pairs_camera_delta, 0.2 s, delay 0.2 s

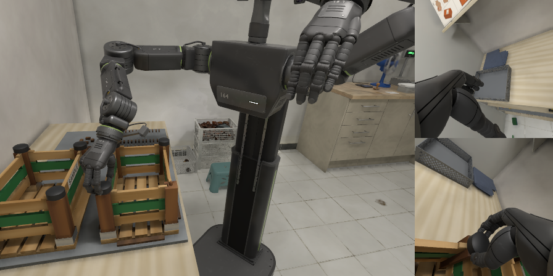R -262 120 596, -10 92 37, -28 33 -90, 31, tips 12 16 104, 21 60 105, 5 61 105, -8 35 47, -19 35 43. L 143 -73 347, -7 90 42, 58 -31 75, 81, tips 13 10 103, 18 -89 104, 3 -90 105, -11 -90 102, -24 -88 86. Base. Camera 570, 7 -90 -42

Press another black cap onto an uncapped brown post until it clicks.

R: position x=+0 y=+12 z=+6 grip=-17 thumb thumb_x=+5 thumb_y=+40 thumb_z=-16 index index_x=-3 index_y=-19 index_z=-7 middle middle_x=-1 middle_y=-21 middle_z=-8 ring ring_x=+0 ring_y=+0 ring_z=+0 little little_x=+1 little_y=+0 little_z=+0 | L: position x=+0 y=+0 z=+0 rotation rx=-0.1 ry=+0.0 rz=-0.1
